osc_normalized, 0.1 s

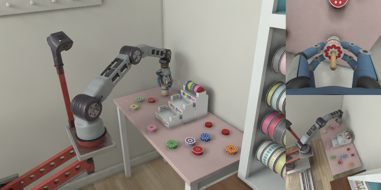R 974 314 86, -2 -1 -100, -33 94 0, 39, tips 18 -28 145, 18 27 145, -18 27 146, -18 -28 146. Base. Camera 84 -1174 856, 38 81 -44, 89 -45 -6

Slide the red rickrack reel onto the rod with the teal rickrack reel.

[0.000, 0.000, -0.004, 0.000, 0.000, 0.000, 0.63, 0.000, 0.000, 0.000, 0.000, 0.000, 0.000, 0.000, 0.000, 0.000, 0.000, 0.000, 0.000, 0.000, 0.000, 0.000]
